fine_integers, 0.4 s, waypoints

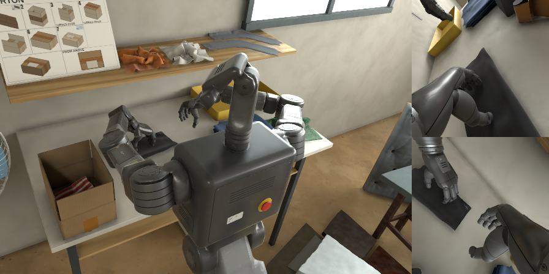R 548 -198 938, 0 0 -100, 96 27 0, 53, tips 15 13 124, 21 81 125, 4 81 125, -12 82 122, -28 84 109. L 611 -13 816, 5 0 -100, -13 99 0, 66, tips 15 -6 124, 21 -87 125, 4 -87 125, -12 -88 122, -27 -89 109. Base. Camera -520 479 1805, 65 -47 -60, -52 -85 10
54842,-19770,93814,18948,25040,25,5339,1459,1252,12414,2089,8076,12548,397,8105,12499,-1249,8153,12178,-2771,8364,10938,61108,-1289,81565,-1951,30846,-6,6594,1469,-609,12415,2099,-8692,12531,418,-8714,12526,-1243,-8780,12173,-2745,-8927,10919,0,0,0

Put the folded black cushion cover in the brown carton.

54897,-19794,93757,18950,25043,12,5313,1444,1262,12414,2085,8110,12542,401,8117,12499,-1246,8171,12180,-2769,8372,10871,61096,-1272,81303,-1950,30849,78,5513,1469,-1207,12415,2098,-8191,12531,418,-8213,12526,-1243,-8280,12173,-2745,-8627,10919,1,4,4
